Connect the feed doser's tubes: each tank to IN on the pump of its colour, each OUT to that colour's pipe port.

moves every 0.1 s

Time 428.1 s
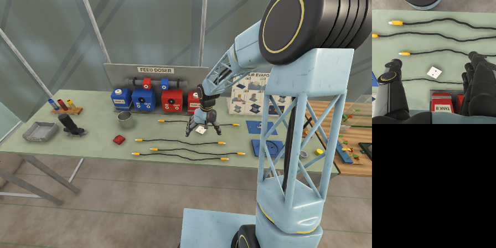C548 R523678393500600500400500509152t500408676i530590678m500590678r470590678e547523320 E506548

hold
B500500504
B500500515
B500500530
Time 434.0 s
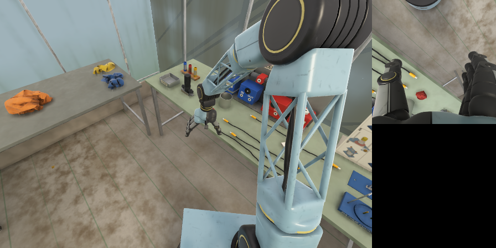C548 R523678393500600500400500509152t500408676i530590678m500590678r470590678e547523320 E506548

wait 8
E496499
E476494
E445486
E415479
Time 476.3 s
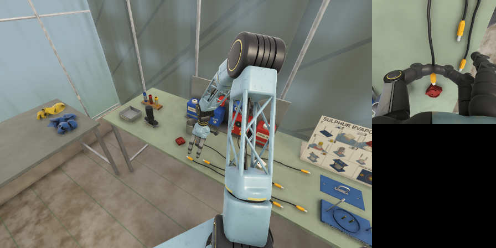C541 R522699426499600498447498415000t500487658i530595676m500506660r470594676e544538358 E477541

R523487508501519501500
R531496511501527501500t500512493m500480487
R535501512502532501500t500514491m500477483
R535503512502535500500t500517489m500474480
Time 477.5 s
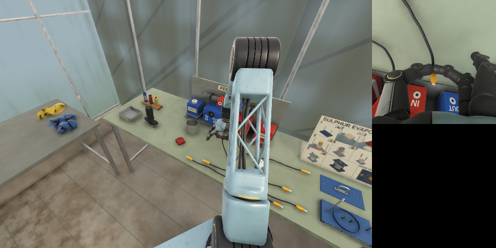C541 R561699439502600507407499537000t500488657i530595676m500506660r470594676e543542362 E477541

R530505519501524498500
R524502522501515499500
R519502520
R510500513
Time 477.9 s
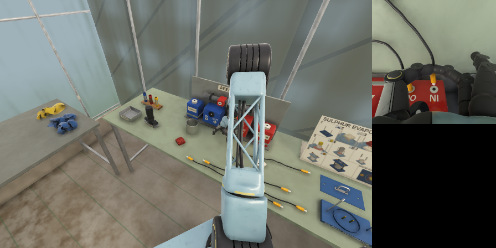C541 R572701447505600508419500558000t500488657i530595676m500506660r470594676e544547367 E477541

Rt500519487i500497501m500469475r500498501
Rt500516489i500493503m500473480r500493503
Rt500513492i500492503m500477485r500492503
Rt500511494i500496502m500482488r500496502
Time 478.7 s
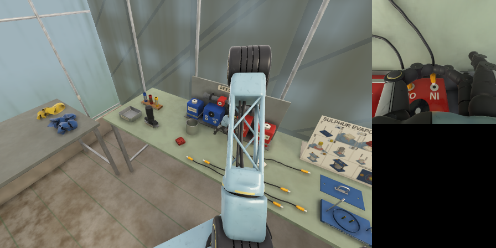C541 R573701449505600508418500558000t500487658i530591678m500506661r470592677e544548368 E477541

Ri500503499r500502499
Rr500502499
hold
hold
R502500503
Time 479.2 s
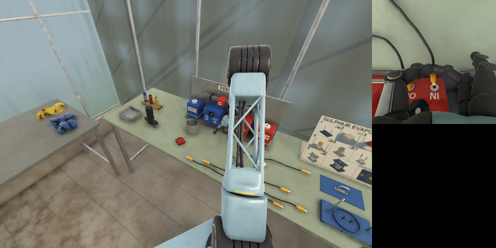C541 R573701449505600508418500557000t500487658i530595677m500506661r470594676e544548368 E477541

R504500506500499499500
R504500507500498499500m500481488
R503500506
R503501504
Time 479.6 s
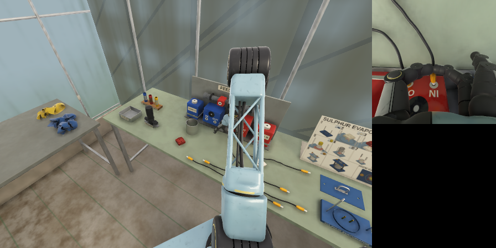C541 R574701451506599508417500556000t500487658i530595677m500506661r470594676e545549369 E477541

R503503504m500481487
R502504504t500512493
R502503503
R502501503
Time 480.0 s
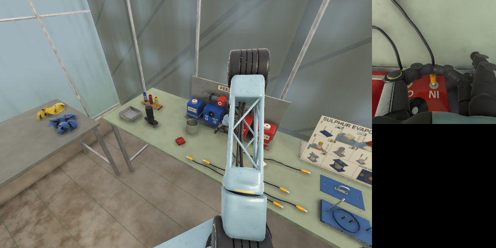C541 R575702453506600508417500556000t500487658i530595677m500506661r470594676e545551370 E477541

R502500503
hold
Rt500513492m500480486
R501499501t500515490m500476482
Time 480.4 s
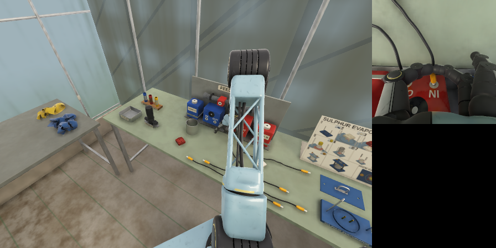C541 R576702453506599508417500556000t500487658i530594677m500506661r470594676e545551371 E477541

Rt500517488m500473479
Rt500519487m500470476
Rt500521485m500468473
Rt500523483m500465469
hold
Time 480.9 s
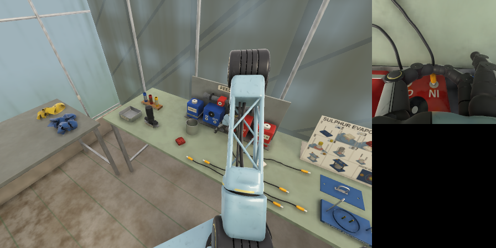C541 R576702454506599508417500556000t500487658i530594677m500505661r470594676e546551371 E477541

hold
R499499501500497500500
R498499502500494500500
R498499502500493500500
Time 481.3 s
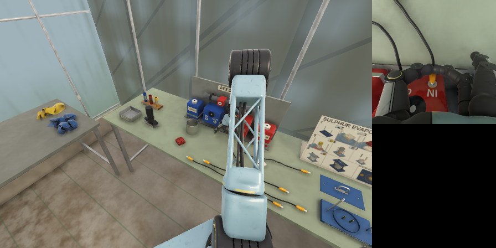C541 R575702454506599508414500552000t500487658i530594677m500506661r470594676e546551371 E477541

R499499502500495500500
R501499503500497500500
R502499505
R503500506
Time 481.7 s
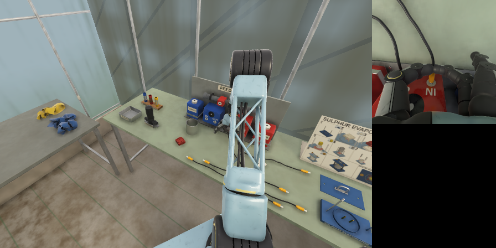C541 R575702455505599509413501548000t500487658i530594677m500506661r470594676e547551371 E477541

R503499506m500466470
R504499506t500521485i500501499m500468473r500501500
R505499507t500519487i500502499m500471477r500503499
R507499507t500517489i500504498m500474480r500504498
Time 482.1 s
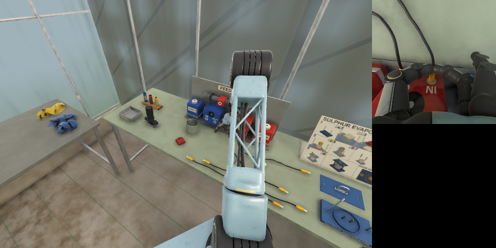C541 R576701456505600508413501549000t500487658i530596676m500505661r470596676e548552371 E477541

R507499507t500515490i500506497m500477483r500505497
R509499509t500513492i500507496m500480486r500507497
R510499511t500510494i500508496m500483489r500508496
R501501501500500500500t500508496i500508496m500486492r500508496 B500500500
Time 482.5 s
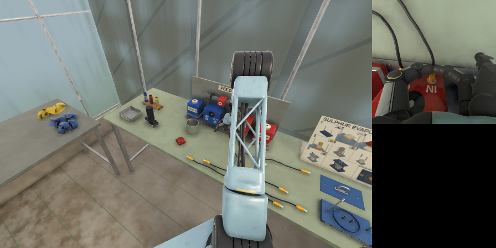C541 R577701457505600508413501548000t500487658i530604672m500506661r470604672e549553372 E477541

R500501501t500507496i500508496m500488493r500507496
Rt500506496i500506496m500489493r500506496
Rt500504498i500505496m500493496r500506496
Ri500505496m500492495r500506496
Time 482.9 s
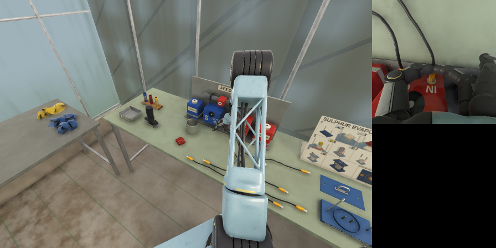C541 R577701456505600508413501549000t500487659i530611667m500507661r470611667e548552371 E477541

Rt500505497m500491495
Rt500506497i500503498m500490494
R501501501m500489494
R499501499t500507496m500488493
hold
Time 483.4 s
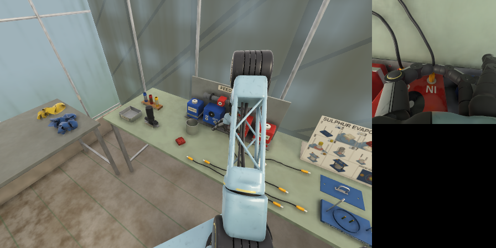C541 R576701456505599508413501549000t500487659i530615665m500507661r470615665e548552371 E477541

R499501499i500499501r500499500
Rt500506497m500490495
Rm500489494
Rt500507496m500488493
Rt500505496i500501499m500491494r500502499
Rt500499498i500506496m500501497r500506496
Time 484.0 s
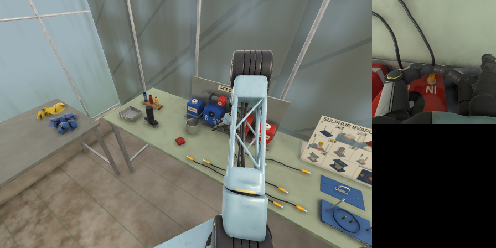C541 R576701456505600508413501549000t500486659i530614665m500507661r470615664e548552371 E477541

R500500499t500493500i500509492m500511499r500509493
R500500499t500492499i500509492m500513499r500509493
Rt500492501i500506495m500512500r500506495
Rt500495500m500506500
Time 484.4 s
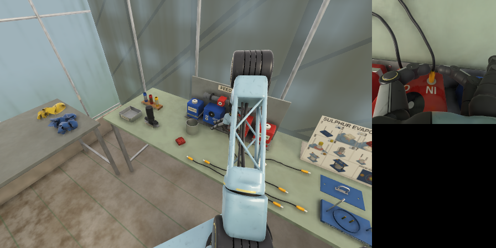C541 R576701456505600508413501548018t500479658i530625657m500520660r470625657e548552371 E477541

Rt500498500
hold
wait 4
R498495497
R496487493
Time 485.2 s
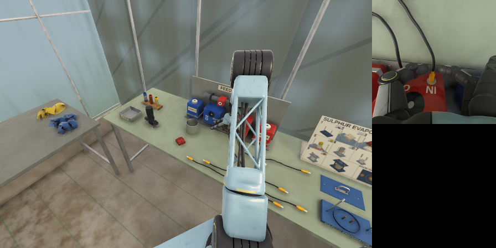C541 R576701455505600508413501548020t500477658i530625657m500520660r470625657e548551370 E477541

R492479486500501500500
R489476478500503500500
R492478467500508501500
R501481455499515501500
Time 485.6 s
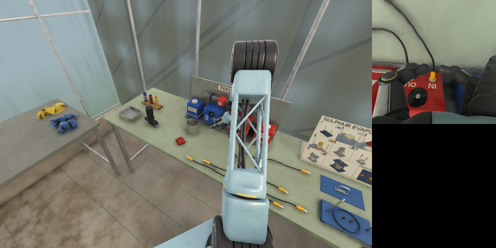C541 R573693449505599509414500551020t500477658i530625657m500520660r470625657e545542362 E477541

R513487448499521501500
R523492446498525501500
R530496448498527502500
R534498450498529502500
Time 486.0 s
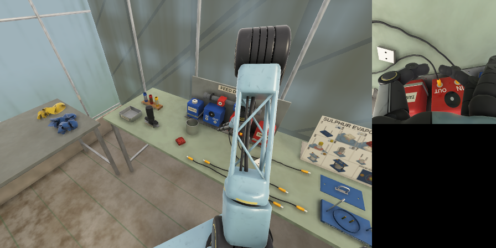C541 R581688425506600506437499578020t500477658i530625657m500520660r470625657e544533351 E477541

R535499451499530502500
R534499453499531502500e505492487
R534499453499531502500e505493489
R534498454499531502500
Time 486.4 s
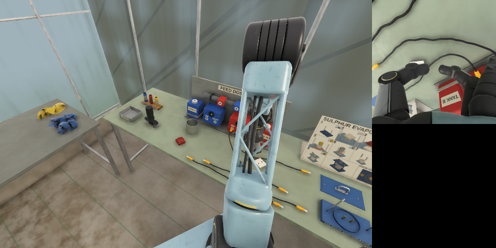C541 R595688406504600503476498597020t500477658i530625657m500520660r470625657e547529346 E477541

R534498453500530502500
R534499451500530501500
R534499451500530501500
R535498451500529501500
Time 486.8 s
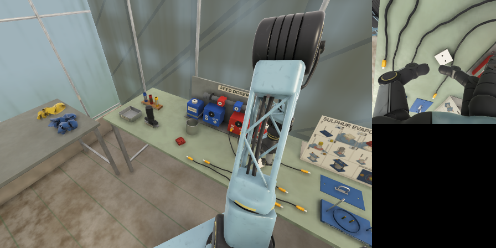C541 R607687388503600502514498599020t500477658i530625657m500520660r470625657e552526340 E477541

R536500451500527502500
R535502451500525501500
R531507456500522501500
R526513462500517500500
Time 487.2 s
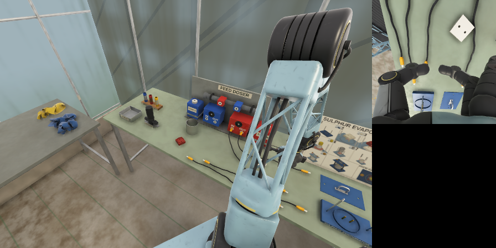C541 R622688366501600502553498584020t500477658i530625657m500520660r470625657e560525336 E477541

R519519473500511500500
R511522484500505500500e518511510
R504517493
R501509498
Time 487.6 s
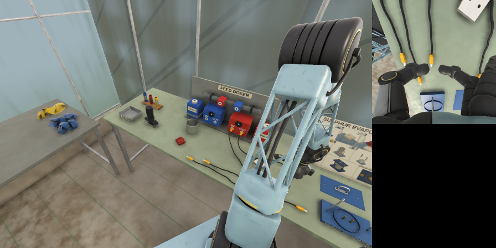C541 R628696358501600502562498578020t500477658i530625657m500520660r470625657e568529338 E477541

hold
hold
R499501501
R497508501
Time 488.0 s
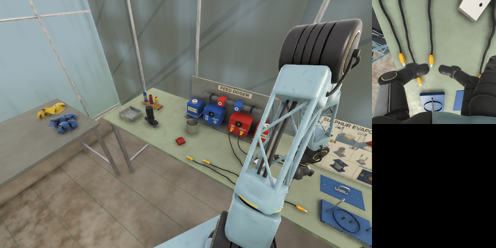C541 R628697358501600502562498579020t500477658i530625657m500520660r470625657e568530339 E477541

R495516500500499500500
R493522500500498499500
R493525501500498499500
R494525501
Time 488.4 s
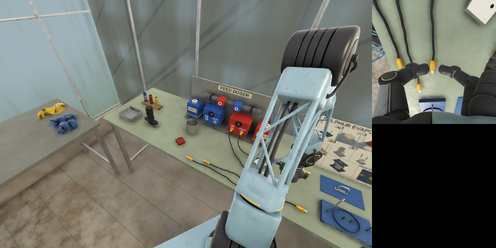C541 R625705359502600502560497580020t500477658i530625657m500520660r470625657e572533342 E477541

R496524501501499500500
R498520500
R500516499
R500511500
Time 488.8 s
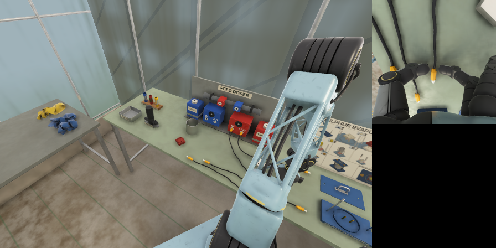C541 R624713359502600502559497580020t500477658i530625657m500520660r470625657e579538344 E477541

R500507500
hold
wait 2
Rt500504501m500497500
Rt500505501m500495500
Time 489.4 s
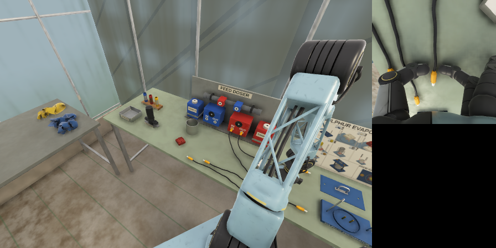C541 R624715359502600502559497580019t500478657i530625657m500520660r470625657e581539344 E477541

hold
Rt500504500m500495500
Rm500495500
Rt500503500m500495500
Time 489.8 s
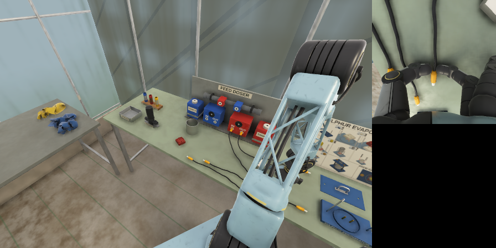C541 R624715359502600502559497580008t500483657i530625657m500514660r470625657e581539344 E477541

Rm500495500
Rt500503501m500495500
Rt500499501m500495500
Rm500494499
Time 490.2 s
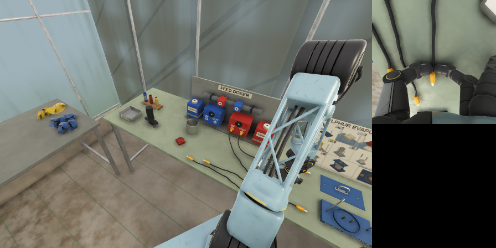C541 R624715359502600502559497580003t500485658i530625657m500511661r470625657e581539344 E477541

Rt500498500m500494499
Rm500494499
Rm500494499
Rt500509496i500498502m500486491r500497503
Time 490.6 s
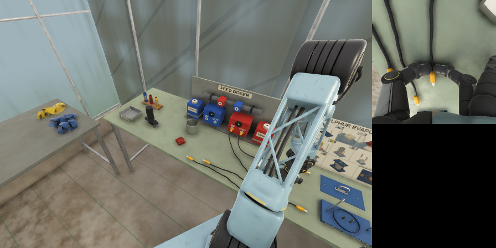C541 R625715359502600503559497580002t500483658i530625657m500508661r470625657e581539344 E477541

Rt500518490i500495505m500475481r500494505
Rt500524484i500491508m500467470r500493506
R500498500t500521486i500491507m500469473r500492506
R500494500t500517490i500492506m500473479r500492506
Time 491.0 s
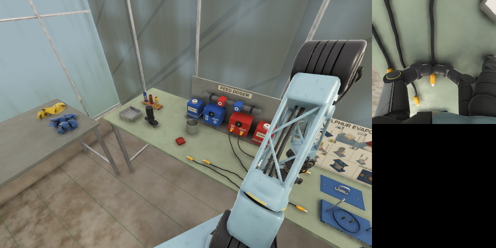C541 R624715359502600502559497580000t500487656i530617664m500505659r470618663e581539344 E477541

R500488500t500514492i500492506m500477484r500492506
R499484500t500511494i500492505m500482488r500492505
R500481500t500510495i500492505m500483489r500492505
R500479500i500493504r500492505
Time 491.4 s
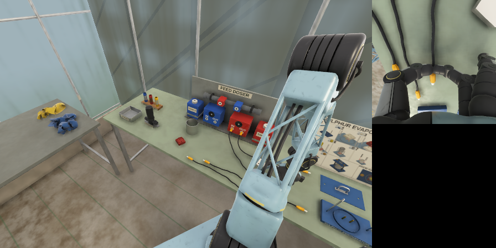C541 R624709359502600503559497580000t500487657i530607670m500505660r470608670e576535342 E477541

R500480500i500493504r500492505
R500482500i500493503r500492504
R500487500
Ri500496502
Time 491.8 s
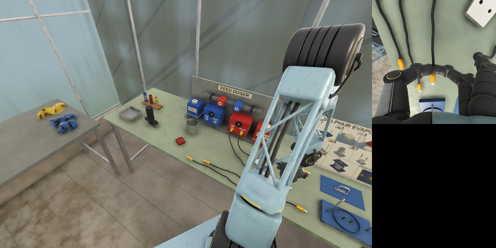C541 R624702359502600503559497580000t500487657i530599674m500506660r470598675e571531339 E477541

Ri500495502r500496502
Ri500496502
Rr500497501
hold
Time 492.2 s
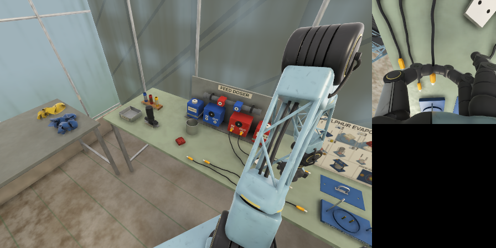C541 R624701359502600503559497580000t500487657i530595676m500506660r470594676e570531339 E477541

hold
R500491502
R500482505500500501500
R500474513503503504500t500512494m500481487
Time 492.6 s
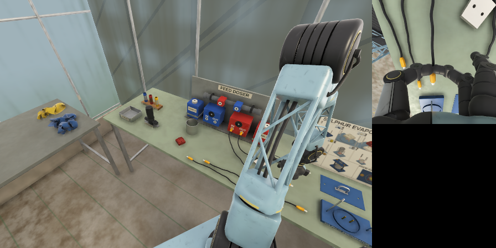C541 R624697360501600503560497580000t500487657i530594676m500506660r470594676e568529338 E477541

R502471521506507507500t500511494m500482488
R504470531510512511500t500512494m500481487e503493486
R504470538513515513500t500514491m500477483e510496486
R504472543517517515500t500516490m500474480e518498484
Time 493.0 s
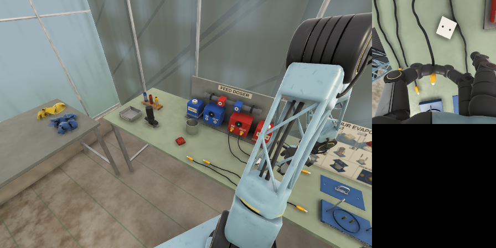C541 R625685374488598518573496568000t500487657i530594676m500506661r470594676e568526332 E477541

R505474544520518515500t500518488m500471477
R505475543522519515500t500520486m500468473
R504476542524519514500t500522485m500466470
R504477540525520513500
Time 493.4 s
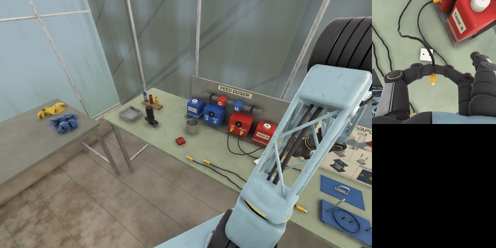C541 R627674392479584550589496545000t500488657i530594676m500506660r470594676e576526326 E477541

R505478539525519512500
R504478538525519511500m500465470
R504479538524519510500
R503479537524519508500
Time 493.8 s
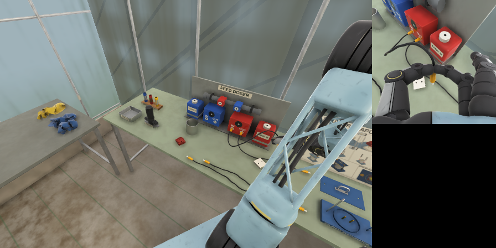C541 R628665409485560578598499520000t500488657i530594676m500506661r470594676e583527322 E477541

R502480538523518507500
R502479539522518506500
R503478539521518504500
R503478541521518502500
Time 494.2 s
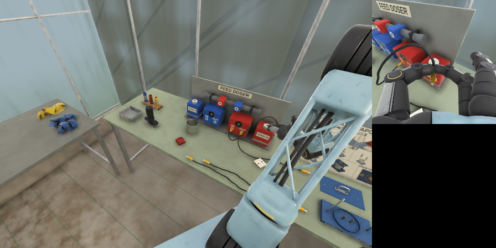C541 R630655425503534594600504496000t500488657i530594676m500507661r470594676e585529325 E477541

R502479543520517501500
R502486542517515500500
R501494539514512499500
R501507529509507499500
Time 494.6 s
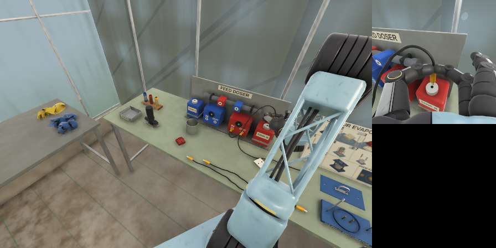C541 R631649440519515597598507480000t500488657i530594676m500506661r470594676e585535336 E477541

R501518517504503500500t500522484
R501517505
R500508501t500520486i500499500m500467472r500499501
Rt500517489i500494502m500471478r500494502
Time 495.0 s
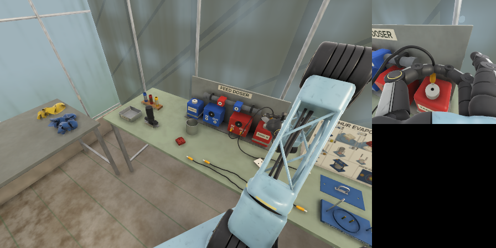C541 R631654445521511597597507478000t500488657i530594677m500507661r470594676e587540342 E477541

R500500500500501500500t500514491i500493503m500475482r500492503
Rt500511494i500495502m500480487r500495502
Ri500501500r500501500
Ri500504499r500504499
